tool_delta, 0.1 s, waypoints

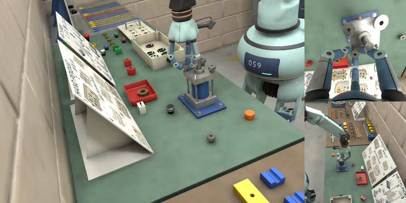R 52 396 798, 0 100 0, -35 0 -94, 22, tips 0 -19 147, 16 9 147, -17 10 147. Base. Camera 546, -8 55 83, 99 15 0

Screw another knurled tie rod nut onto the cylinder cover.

R500500500500500520483t500510495i487492492m513493493 B500500500
